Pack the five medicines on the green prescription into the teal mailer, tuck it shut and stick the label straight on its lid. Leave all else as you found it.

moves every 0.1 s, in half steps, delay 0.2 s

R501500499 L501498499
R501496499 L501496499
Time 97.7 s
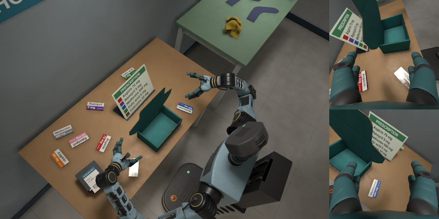C561 R567753425426563524508473596112t519434631i519566631m481566631r481434631e659772429 L487778338536556575574531441112t519566631i519434631m481434631r481566631e514780245

R501488499e500488500 L501488499e499490501
R501476499e500476500 L501476499e500476500
R501462499e500464500 L501464499e500462500
R503452497e500452500 L503452497e499454501
R503440497e501440504 L501442499e498450504
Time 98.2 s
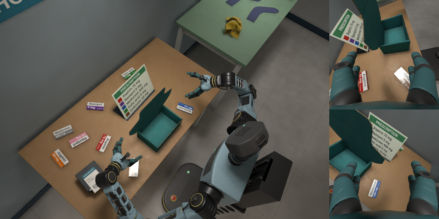C561 R566750425426563524508473596112t519434631i519566631m481566631r481434631e659768429 L487775338536556575574531441112t519566631i519434631m481434631r481566631e513776245

R501436499e501434504 L501436499e497446506
R501438499e501436504 L501438499e497446503
R501448499e501448501 L501446499e499450501
R501454499e501456499 L501454499e500454500
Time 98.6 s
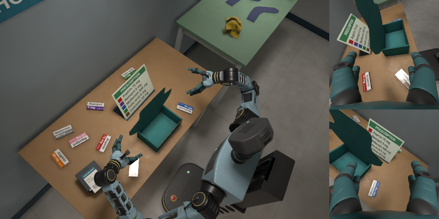C561 R566740425426563524508473596112t519434631i519566631m481566631r481434631e659757430 L487765338536556575574531441112t519566631i519434631m481434631r481566631e513767245

R501452499e501454499 L501452499e501452501
R501450499e501450499 L501450499e501450501
R503448500e500448500 L503446500e500448500
R504450499e500452500 L504450499e500450500
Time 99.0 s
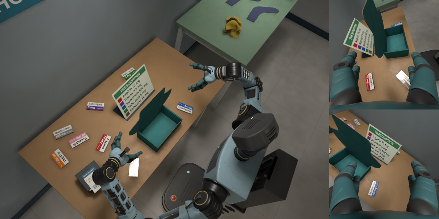C561 R566731425426563524508473596112t519434631i519566631m481566631r481434631e659748429 L487756338536556575574531441112t519566631i519434631m481434631r481566631e513758245

R503450497e500450500 L501450499e499452501
R501448499e500448500 L501450499e500452503
R501448499e500448500 L501448499e500450503
R501448499e500448500 L501448499e500448500
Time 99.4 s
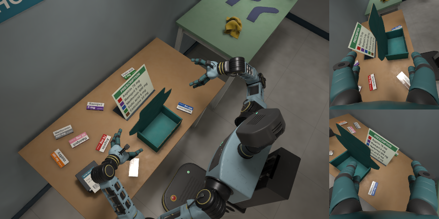C561 R567722425426563524508473596112t519434631i519566631m481566631r481434631e659739429 L487747338536556575574531441112t519566631i519434631m481434631r481566631e513749245

R501448499e500448500 L503448497e500448500
R501448499e500446500 L503446497e500448500
R501446499e500446500 L501446499e499448501
R503448497e500450500 L501448499e499450501
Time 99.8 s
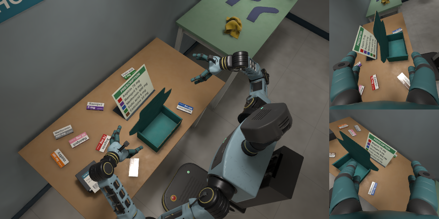C561 R566713425426563524508473596112t519434631i519566631m481566631r481434631e659730429 L487738338536556575574531441112t519566631i519434631m481434631r481566631e513740245

R503456497e500458497 L501456499e501452501
R503466497e500470494 L501466499e504458499
R501480499 L501480499
hold
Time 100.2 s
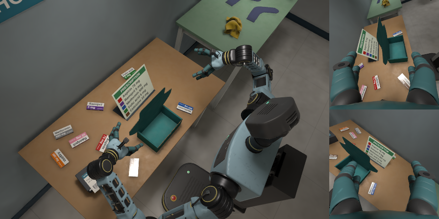C561 R566704425426563524508473596112t519434631i519566631m481566631r481434631e659722429 L487730338536556575574531441112t519566631i519434631m481434631r481566631e513731245

hold
hold
hold
hold
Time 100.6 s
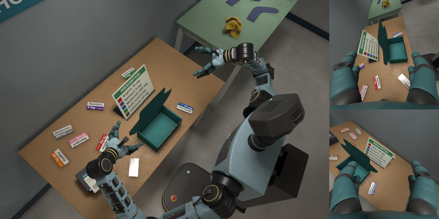C561 R566703425426563524508473596112t519434631i519566631m481566631r481434631e659721429 L487728338536556575574531441112t519566631i519434631m481434631r481566631e514730245

hold
B503495506
B510487515
L503498503 B517478526
B523470536
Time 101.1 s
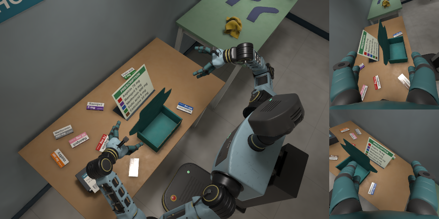C561 R565702425426563523507472596112t519434631i519566631m481566631r481434631e657721433 L487728337535556575575531442112t519566631i519434631m481434631r481566631e515730246

B529463545
B534457552
B538453557
R501498499 B540450560
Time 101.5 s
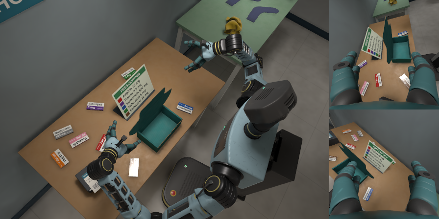C561 R550703437424563514495473596112t519434631i519566631m481566631r481434631e638721456 L483728340526556579581531451112t519566631i519434631m481434631r481566631e522730253

B541449562
B541449562
B539451560
B536455555
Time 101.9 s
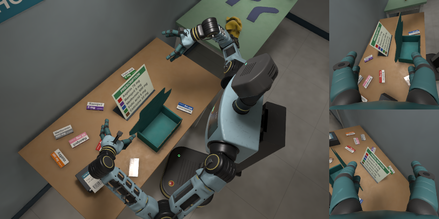C561 R524703451423563500478473594112t519434631i519566631m481566631r481434631e606721486 L475728343511556582589531467112t519566631i519434631m481434631r481566631e530730264

B532460549
B527466541
B520474532
B513482522
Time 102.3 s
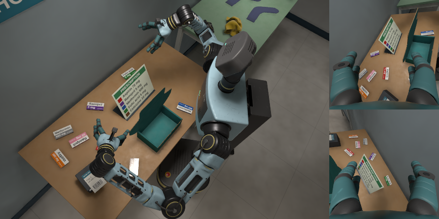C561 R499703459424563487463473589112t519434631i519566631m481566631r481434631e577721505 L468728345498556583593531482112t519566631i519434631m481434631r481566631e535730274

B507491511
hold
hold
hold
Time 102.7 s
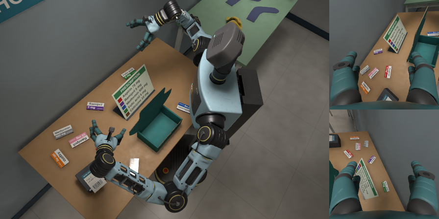C561 R490703460424563483458473587112t519434631i519566631m481566631r481434631e568721510 L466728345493556583594531487112t519566631i519434631m481434631r481566631e537730277

hold
hold
hold
hold
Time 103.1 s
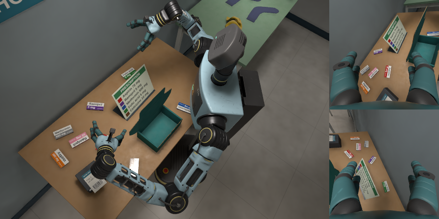C561 R491703459424563483458473587112t519434631i519566631m481566631r481434631e569721509 L466728344493556583594531487112t519566631i519434631m481434631r481566631e536730277

hold
hold
R503500497497500500500
R501502489490500498500
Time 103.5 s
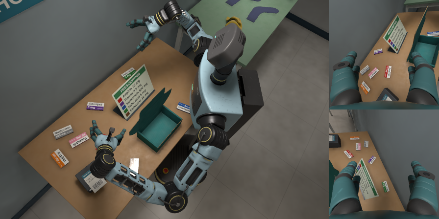C561 R490703459424563483458473587112t519434631i519566631m481566631r481434631e569721509 L466728344493556583594531487112t519566631i519434631m481434631r481566631e536730277

R500504470475498496500e503502500
R501504448457498491500e499506499
R505504425434498484500e499512496
R508498406412498475500e499518493
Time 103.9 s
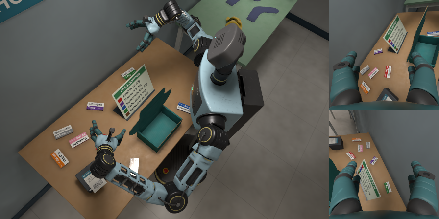C561 R490703456425563477457482589112t519434631i519566631m481566631r481434631e569722509 L466728344493556583594531487112t519566631i519434631m481434631r481566631e536730277

R513488390393500463500e499522493
R519472382374500448500e499526490
R525452385356500428500e499530487
R524430396343500408500e501536486
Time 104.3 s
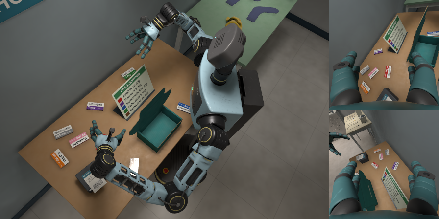C561 R492702438436553445459537583112t519434631i519566631m481566631r481434631e568724508 L466728344493556583594531487112t519566631i519434631m481434631r481566631e536730277

R519410420332498388500e501536483
R505396452325494368500e504538480
R481394491318488352500e505540479
R452408530315480342500
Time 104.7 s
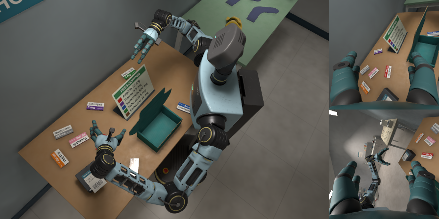C561 R496686419457505410515599498112t519434631i519566631m481566631r481434631e568729506 L466728344493556583594531487112t519566631i519434631m481434631r481566631e536730277

R421438567311472334500
R395480593309468333500
R378534606308466337500
R373590608309470344500e505540473
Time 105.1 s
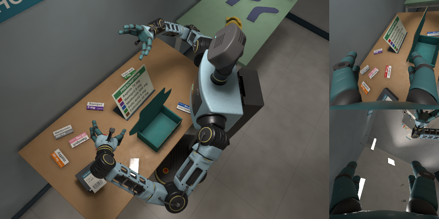C561 R486673426449458425578514439112t519434631i519566631m481566631r481434631e570736503 L466728344493556583594531487112t519566631i519434631m481434631r481566631e536730277

R382640597313478354500e507538475
R403678578321488363500e508530476
R432704556333498374500e509526478
R462714532350508383500e508524479
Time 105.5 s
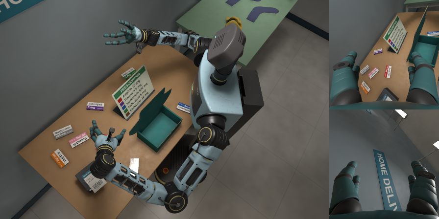C561 R461693446411466471529407521112t519434631i519566631m481566631r481434631e571742498 L466728344493556583594531487112t519566631i519434631m481434631r481566631e536730277

R490708512369516395500e506520483
R511686498390522406500e503516486
R526658490412524421500e501512489
R532626487432522435500e500510492
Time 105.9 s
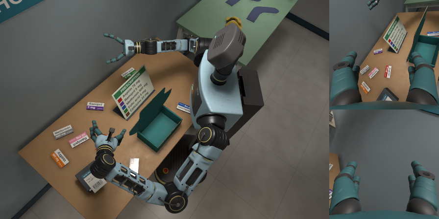C561 R456727451401508486484446583112t519434631i519566631m481566631r481434631e573746495 L466728344493556583594531487112t519566631i519434631m481434631r481566631e536730277

R529592487453516451500e499506493
R522554491472510469500e496504496
R512526495e496500498
R506508497
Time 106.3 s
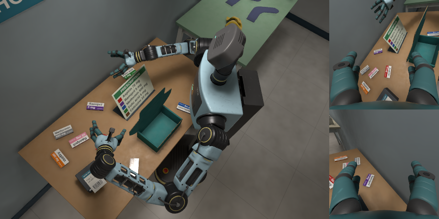C561 R460749449409540488483490598112t519434631i519566631m481566631r481434631e574748493 L466728344493556583594531487112t519566631i519434631m481434631r481566631e536730277

hold
R503498500500500500500
hold
hold
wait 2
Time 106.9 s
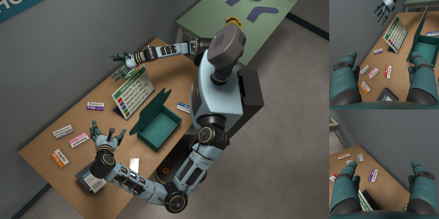C561 R461751448411543488484494599112t519434631i519566631m481566631r481434631e574748493 L466728344493556583594531487112t519566631i519434631m481434631r481566631e536730277

R504496502
hold
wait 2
L515528492499498496500t500495500i500505500m500505500r500495500
L526558481499496490500t500488500i500512500m500512500r500488500
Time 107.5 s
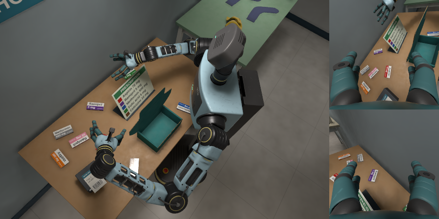C561 R462751448411543488484494599112t519434631i519566631m481566631r481434631e574747493 L466728344493556583594531487112t519566631i519434631m481434631r481566631e536730277

L538584473498494486500t500488500i500512500m500512500r500488500
L543596467498494483500t500489500i500511500m500511500r500489500
L546604464498492483500t500489500i500511500m500511500r500489500
L547608465498492483500t500489500i500511500m500511500r500489500
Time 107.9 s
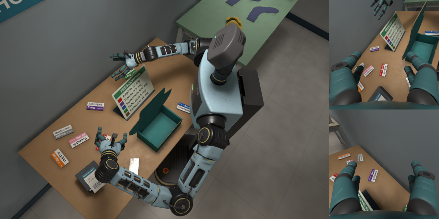C561 R462751448411543488484494599112t519434631i519566631m481566631r481434631e574747493 L472743339495557582597523490089t519552631i519447631m481447631r481553631e545732274

L545610467496494484500t500490500i500511500m500511500r500489500
L545610469495494486500t500498500i500504500m500504500r500496500
L545608469495496486500t500494500i500510500m500510500r500490500
L545608469495496486500t500499500i500501500m500501500r500499500
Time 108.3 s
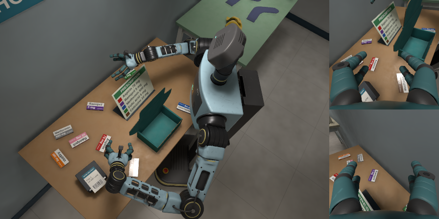C561 R462751448411543488484494599112t519434631i519566631m481566631r481434631e574747493 L480763333497558581599513494069t519542631i519457631m481457631r481543631e555734271

L548608470495496486500t500495500i500506500m500506500r500494500
L550608468496496487500t500500499i500499500m500499500r500501500
L548606470496496490500
L542604472496496490500t500501500
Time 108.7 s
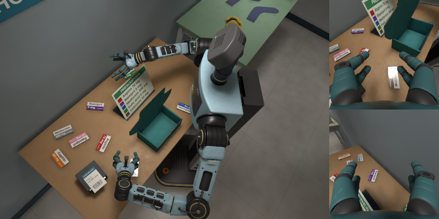C561 R462751448411543488484494599112t519434631i519566631m481566631r481434631e574747493 L488783328500560580600505497062t519539631i519461631m481461631r481539632e562736270

L532594479
L522580485497498494500
L513552494
hold
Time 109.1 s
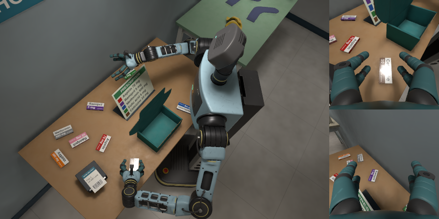C561 R462751448411543488484494599112t519434631i519566631m481566631r481434631e574747493 L493797324501561580600501498064t519540631i519460631m481460631r481540632e565740273

L503506500497500500500
hold
L503498500
L501500501
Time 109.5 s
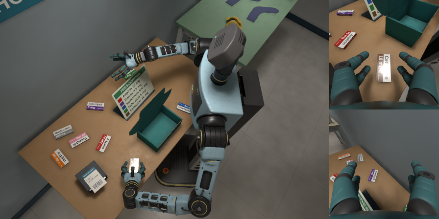C561 R462751448411543488484494599112t519434631i519566631m481566631r481434631e574747493 L494801324501561579600500498064t519540631i519460631m481460631r481540632e565741274

L501518507
L501538516
L502556523
L500564524
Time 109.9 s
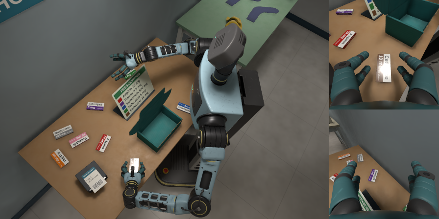C561 R462751448411543488484494599112t519434631i519566631m481566631r481434631e574747493 L494804325501561579600500498064t519540631i519460631m481460631r481540632e565743275

L500564524
L501558518
L501546513
L502534509
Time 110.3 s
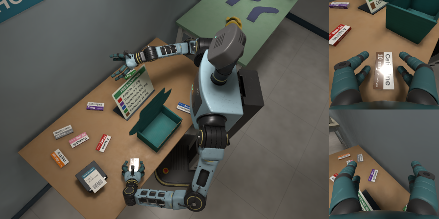C561 R462751448411543488484494599112t519434631i519566631m481566631r481434631e574747493 L493815329501561579600500498064t519540631i519460631m481460631r481540632e562749281

L503520506
hold
hold
hold
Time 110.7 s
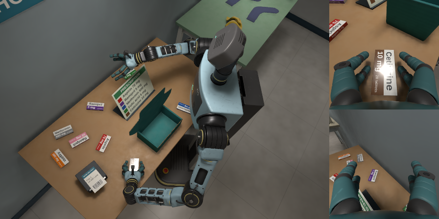C561 R462751448411543488484494599112t519434631i519566631m481566631r481434631e574747493 L493819330501561579600500498064t519540631i519460631m481460631r481540631e561750283

hold
Rt500512500i500488500m500488500r500512500 Lt500495500i500504500m500505500r500495500
hold
Rt500511500i500489500m500489500r500511500 Lt500495500i500504500
Rt500510499i500490499m500490499r500510499 Lt500495500i500505500
Rt500511500i500489500m500489500r500511500 Li500505500m500505500r500495500
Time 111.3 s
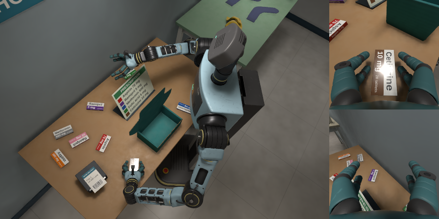C561 R462751448411543488484494599095t519445631i519556632m481556632r481444632e574747493 L493819330501562579600500498057t519536631i519462632m481460631r481540631e561750283

Rt500511500i500489500m500489500r500511500 Li500505500
Rt500501500i500498500m500498500r500502500
Rt500505500i500493500m500493500r500507500 Lm500505500r500495500
Ri500496500m500496500r500504500
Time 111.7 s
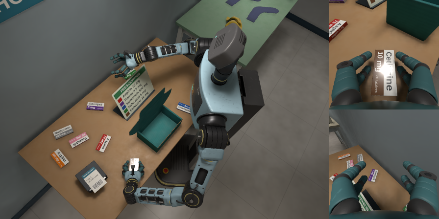C561 R462751448411543488484494599073t519456631i519545631m481545631r481455631e574747493 L493819330501562579600500498048t519532631i519468632m481462631r481538631e561750283

Rt500504500 Lm500501500r500499500
Rt500502500i500497500m500497500r500503500 Lt500496499i500506498m500506499r500494499
Rt500506499i500491499m500491499r500509499 Lt500492499i500511498m500511499r500489499
R505498517499498496500t500502500i500497500m500497500r500503500 L503492497t500491498i500514497m500515498r500485498
R512492549499492490500t500499500i500501500m500501500r500499500 L503474497t500503500i500496500m500504500r500496500e505486482
